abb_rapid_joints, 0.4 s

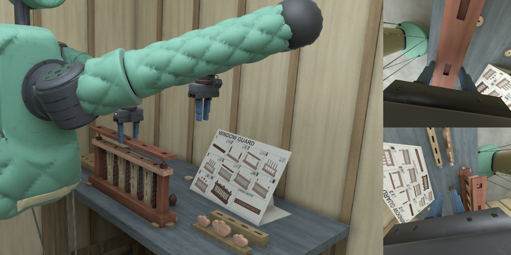R joints 119 42 -114 122 -74 76 -17, 631 -120 391, -1 0 -100, -100 -1 1, 23. L joints 99 52 -106 139 86 -80 -3, 504 161 265, 0 0 -100, 100 0 0, 56. Torso joints 771. Base. Camera -320 -1099 666, 66 72 -22, 74 -67 5
T_ROB_R: MoveAbsJ [118.9,42.0,-113.5,122.1,-73.7,76.1,-16.9], vmax, fine, tool0;
T_ROB_R: g_MoveTo 22.7;
T_ROB_L: MoveAbsJ [99.2,52.2,-106.3,139.4,86.2,-80.0,-3.5], vmax, fine, tool0;
T_ROB_L: g_MoveTo 55.7;
Set_torso [771.0];
Set_base [0.0,0.0,0.0];

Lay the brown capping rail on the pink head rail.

T_ROB_R: MoveAbsJ [118.9,42.0,-113.5,122.1,-73.6,76.1,-16.9], vmax, fine, tool0;
T_ROB_L: MoveAbsJ [99.0,52.3,-106.8,139.4,85.7,-79.5,-3.0], vmax, fine, tool0;
T_ROB_L: g_MoveTo 45.8;
Set_torso [770.2];
